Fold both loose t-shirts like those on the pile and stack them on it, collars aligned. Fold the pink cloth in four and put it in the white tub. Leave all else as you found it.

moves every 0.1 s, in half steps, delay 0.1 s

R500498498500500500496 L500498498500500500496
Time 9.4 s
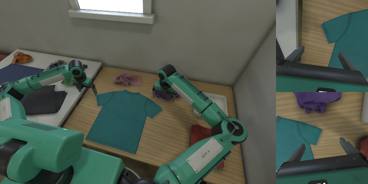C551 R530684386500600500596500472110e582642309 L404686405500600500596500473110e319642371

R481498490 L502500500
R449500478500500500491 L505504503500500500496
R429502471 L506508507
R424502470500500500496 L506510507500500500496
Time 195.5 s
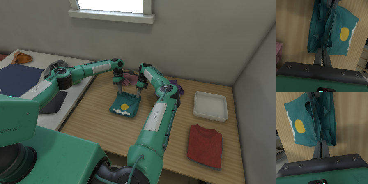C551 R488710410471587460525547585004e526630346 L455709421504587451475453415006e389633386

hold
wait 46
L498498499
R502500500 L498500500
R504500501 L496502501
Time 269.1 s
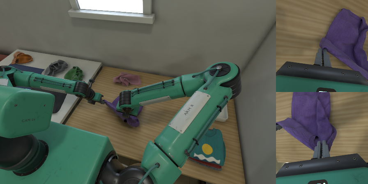C551 R475684356491597523596515475004e562587329 L428701393531592522591477466004e323622381

R482552438493500504500e493544520 L490524469500500502500
R484552438493500504500 L492522469500498502500
R485552440495498503500 L492520469
R485552440495498503500 L491520471501500504500
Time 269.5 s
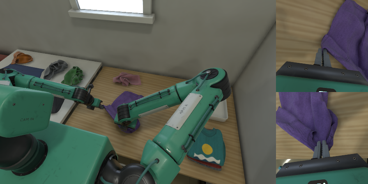C551 R471696343489598519595516474004e560597333 L426706386530593523592478466004e322626380

R485550440494500501500 L491518471
R487548439492500502500e489558513 L493518473500498502500
R486544444e492554510 L492514477502498501500
R493526463496500501500e495536503 L495508487
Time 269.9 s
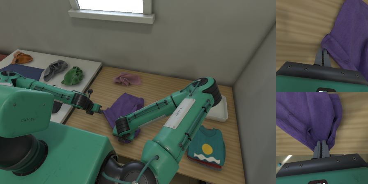C551 R468707331486598515595517474004e558611337 L425711380529593523592480467004e322630379

R500510484e502512500
R503500495498498500500e503496497 L499498502
Re501494498
hold
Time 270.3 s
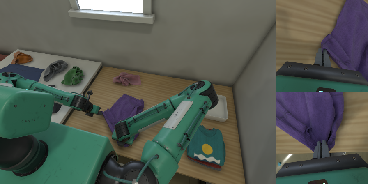C551 R467709328485598514595518474004e557616337 L424712379529593523592480466004e322631379

hold
hold
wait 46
R500504500
R499508502
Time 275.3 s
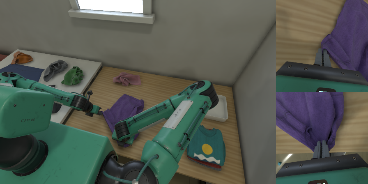C551 R467709328485598514595518474004e557616337 L424712379529593523592480466004e322631379

R499506502
R498504500500500500510
R500502500500500500505
R502500500500500498504
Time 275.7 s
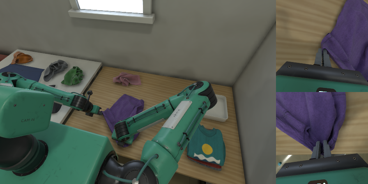C551 R466711329485598513595518474014e556617338 L424712379528593524592480466004e322631379

R502498500
hold
hold
R501498498500498500507
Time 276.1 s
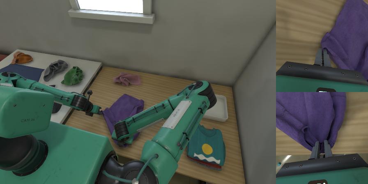C551 R466711329486598513595517473014e556617338 L424712379528593524592481467004e322631379

hold
R500498500500498500503
R502496500498492500500
R504490499496482501503
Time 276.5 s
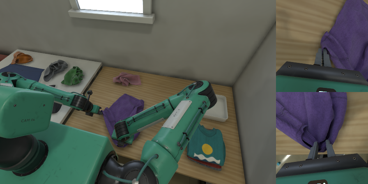C551 R466711329486598513595517475024e556617338 L424712379528593524592481467004e322631379

R508482500496478501500e516470490
R513474501496476501500e526474479 Le500502500
R515464500495476503500
R518460499494478501505
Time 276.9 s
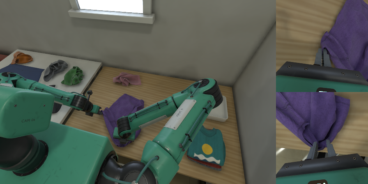C551 R468707330483598507598517491027e559612336 L424712379528593524592481467004e322631379

R521454501494478501500e526452471
R523448500494476501500e535464460
R525444500494476501500
R525446500496478501500
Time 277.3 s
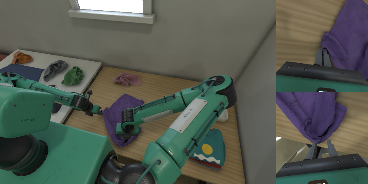C551 R473696330481598500598519507032e565602329 L424712380528593524592480467004e322631379

R515464500
R506488499498496500503
hold
R500500500
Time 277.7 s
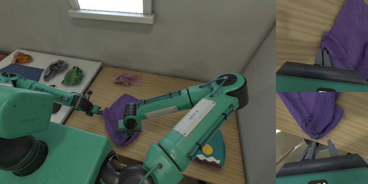C551 R476690330481598496597520515035e568595324 L424712379528593524592481467004e322631379

hold
hold
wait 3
R502502500
hold
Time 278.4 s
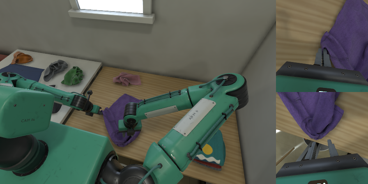C551 R476690330481598496597519514035e568595324 L424712379528593524592481467004e322631379

hold
R501498498
hold
R498500499501500498500
R485508508503496495500
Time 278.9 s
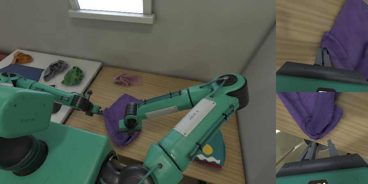C551 R476691331481598496597519514035e569595323 L424712379528593524592481467004e322631379

R473514517502492493500
R467518523502490493500
R467518523502490491500
R468518520504490491500
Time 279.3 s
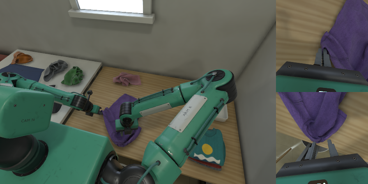C551 R471694334485599497597515519035e561596332 L424712380528593524592481467004e322631379

R468516520504492493497e445502543
R467516523502490493500
R469516522502490491500
R468518520504490491500
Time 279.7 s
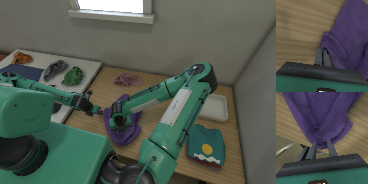C551 R464697339492600498596508526032e549597342 L424712379528593524592481467004e322631379

R469518522504492493500
R469516522504492493500
R470516520502490493500
R480510511
